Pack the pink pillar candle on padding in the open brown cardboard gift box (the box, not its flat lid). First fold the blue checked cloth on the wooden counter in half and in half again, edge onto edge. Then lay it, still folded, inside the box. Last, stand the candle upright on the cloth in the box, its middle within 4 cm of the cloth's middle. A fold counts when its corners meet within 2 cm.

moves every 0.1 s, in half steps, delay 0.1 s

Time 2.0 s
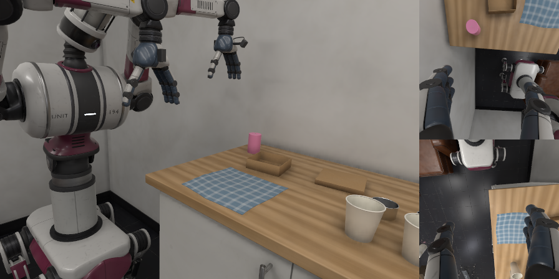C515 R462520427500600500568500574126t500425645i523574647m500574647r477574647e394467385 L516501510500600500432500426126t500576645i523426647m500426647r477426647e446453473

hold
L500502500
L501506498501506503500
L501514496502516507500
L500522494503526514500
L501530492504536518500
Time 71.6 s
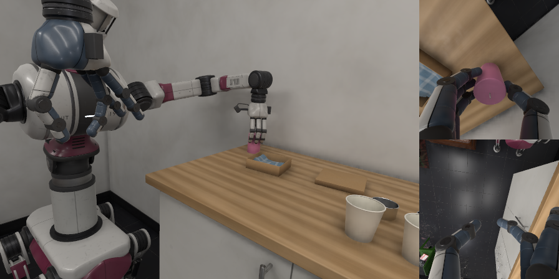C515 R453522341500600500550500587030t500476645i523603629m500523646r477603629e379470369 L552563504500600500496500600049t500535645i523479647m500468647r477477647e499516563

Lt500486497i500508498m500507499r500508498
L500496500
L500482500
L500466500m500507499e506496496
L500460500e507494494
L500460496e505490491
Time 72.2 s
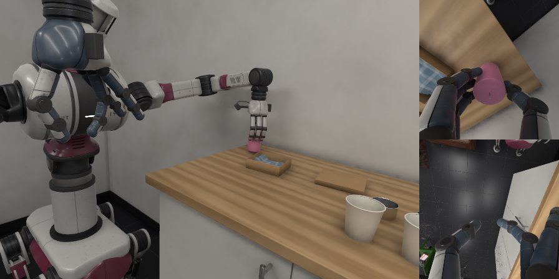C515 R454522341500600500550500587030t500476645i523603629m500523646r477603629e379470369 L552560504500600500496500600047t500533645i523479647m500469646r477478647e499515562

L501458479500504500500
L503464458500508500500
L507476424500516500500
L510488399500522500500
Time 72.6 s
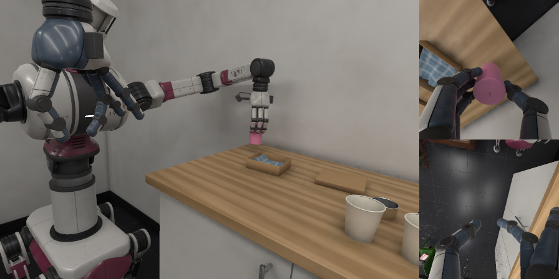C515 R453522341500600500550500587030t500476645i523603629m500523646r477603629e379470369 L552551500500600500499500600047t500533645i523479647m500469647r477478647e501511558

L510494388500524500500
L509496390500522500500
L509496403498520499500
L508496417498518499500
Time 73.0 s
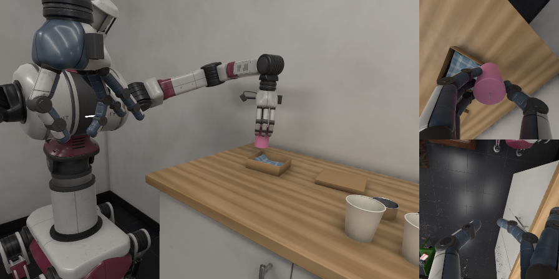C515 R454522341500600500550500587030t500476645i523603629m500523646r477603629e379470369 L554549477499600501515500599047t500533645i523479647m500469647r477478647e507501540

L507496430498516499500
L505496440499512497500
L503498465499508497500
L500498487
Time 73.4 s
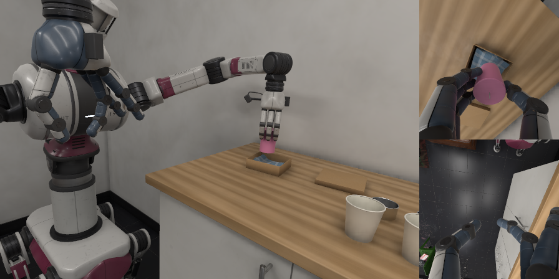C515 R453522341500600500550500587030t500476645i523603629m500523646r477603629e379470369 L556548461500600500527500596047t500533645i523479647m500469647r477478647e509497525

hold
hold
L500526500
L500552500
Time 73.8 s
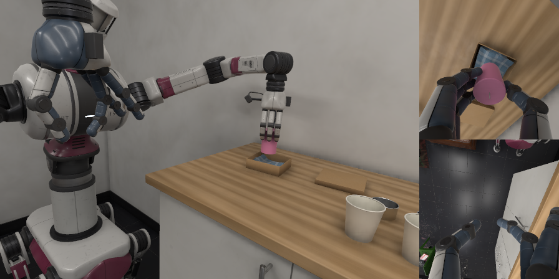C515 R453522341500600500550500587030t500476645i523603629m500523646r477603629e379470369 L556548460500600500528500596047t500533645i523479647m500469647r477478647e509497524

L501554503
L500538500
L499526502
L500518500
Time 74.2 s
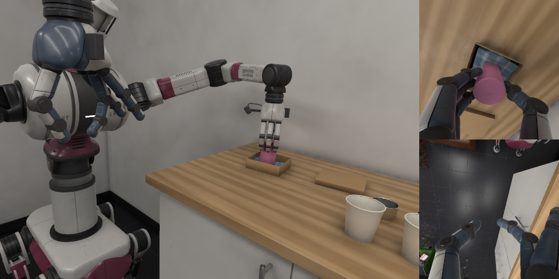C515 R454522341500600500550500587030t500476645i523603629m500523646r477603629e379470369 L556558460500600500528500596047t500533645i523479647m500469647r477478647e510500525

L500510500
hold
hold
hold
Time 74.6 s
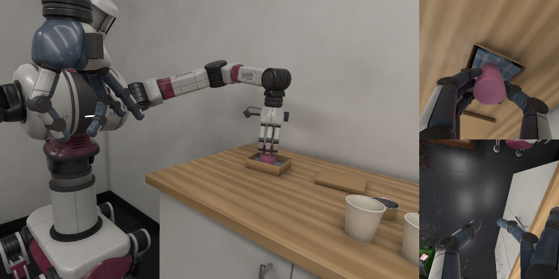C515 R453522341500600500550500587030t500476645i523603629m500523646r477603629e379470369 L556561460500600500528500596047t500533645i523479647m500469647r477478647e510501525

Lt500490498i500506498m500505499r500505499
Lt500497500i500502500m500502500r500502500
Lt500501500i500499500m500499500r500499500
Lt500502500i500498500m500498500r500498500
Lt500503500i500497500m500496500r500497500
